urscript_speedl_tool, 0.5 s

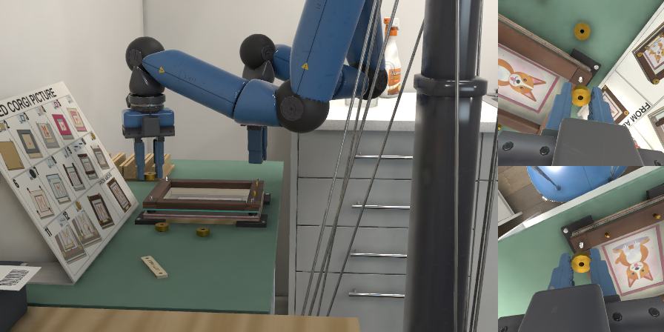R 20 319 1429, 1 100 0, -29 0 -96, 24. L -194 319 1285, 0 100 -1, -96 0 -28, 25. Base. Camera 418, 0 23 97, 100 0 0

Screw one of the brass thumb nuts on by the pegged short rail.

speedl(in_tool([0.002, 0.002, 0.039, 0.02, 0.00, 0.00]), a=5) # right
rq_move(220) # right
speedl(in_tool([-0.001, -0.002, 0.039, 0.01, -0.02, 0.00]), a=5) # left
rq_move(220) # left
set_base([0.000, 0.000, 0.000])
